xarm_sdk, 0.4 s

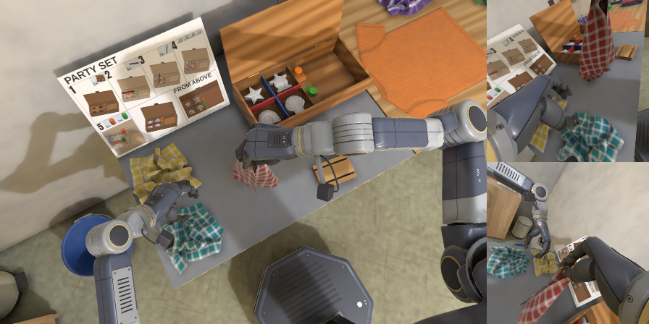R 494 73 308, 20 31 -93, 51 78 37, 0, tips 15 38 125, 24 48 125, 8 49 127, -10 43 56, -22 42 51. L 505 242 153, -20 -30 -93, -73 68 -6, 45, tips 15 -17 124, 24 -77 126, 6 -77 125, -10 -40 66, -22 -39 60. Base. Camera 303 173 946, 29 -14 -95, -47 -88 -1
right.set_servo_cartesian([493.6, 72.5, 307.7, 158.0, 0.0, 146.9])
right.set_gripper_position(0)
right.move_thumb(14.5, 37.9, 125.4)
right.move_index(24.4, 48.2, 125.1)
right.move_middle(8.3, 49.2, 126.7)
right.move_ring(-10.1, 43.1, 55.9)
right.move_little(-22.0, 42.0, 50.9)
left.set_servo_cartesian([504.8, 242.5, 153.0, -176.2, -21.1, -134.1])
left.set_gripper_position(399)
left.move_thumb(14.8, -16.8, 124.3)
left.move_index(23.7, -76.7, 125.6)
left.move_middle(6.5, -77.0, 125.5)
left.move_ring(-10.0, -40.1, 65.9)
left.move_little(-21.5, -38.8, 59.7)
base.move(0.0, 0.0, 0.0)

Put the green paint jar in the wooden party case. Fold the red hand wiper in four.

right.set_servo_cartesian([515.1, 78.9, 308.3, 157.7, 0.0, 143.7])
right.move_thumb(16.5, 57.4, 118.5)
right.move_index(21.5, 40.3, 121.8)
right.move_middle(5.7, 39.7, 121.7)
right.move_ring(-10.0, 42.7, 55.9)
right.move_little(-21.6, 42.0, 50.9)
left.set_servo_cartesian([491.2, 233.6, 156.3, -176.4, -9.5, -139.8])
left.set_gripper_position(401)
left.move_thumb(14.9, -16.6, 124.3)
left.move_index(23.6, -75.9, 125.6)
left.move_middle(6.4, -77.1, 125.4)
left.move_ring(-10.0, -40.1, 66.0)
left.move_little(-20.6, -38.8, 58.8)
base.move(0.0, 0.2, 0.0)
